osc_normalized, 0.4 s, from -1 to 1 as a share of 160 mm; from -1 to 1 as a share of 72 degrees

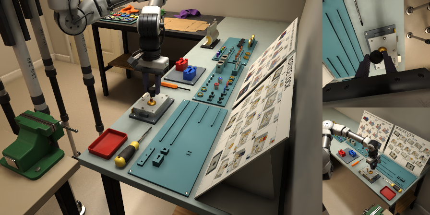R 618 -65 103, 1 -1 -100, -100 2 -1, 32. Camera 967 -723 529, -36 75 -56, 91 42 -2

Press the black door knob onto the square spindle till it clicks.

[-0.081, 0.096, -0.117, 0.004, 0.001, 0.000, 1.00]
